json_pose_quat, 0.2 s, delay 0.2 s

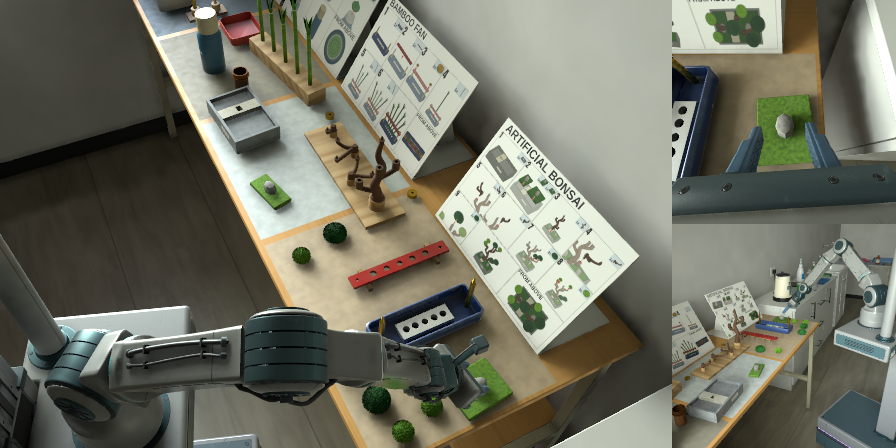R 698 33 79, 58 26 -77, 41 -91 0, 48. Base. Camera 367 -489 1214, 8 63 -77, 99 -12 1
{"arm": {"position": [0.698, 0.033, 0.079], "rotation": [0.070, -0.919, -0.200, -0.332], "gripper": 0.048}, "base": [0.000, 0.000, 0.000]}

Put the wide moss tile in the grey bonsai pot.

{"arm": {"position": [0.714, 0.041, 0.043], "rotation": [0.074, -0.918, -0.199, -0.334]}}
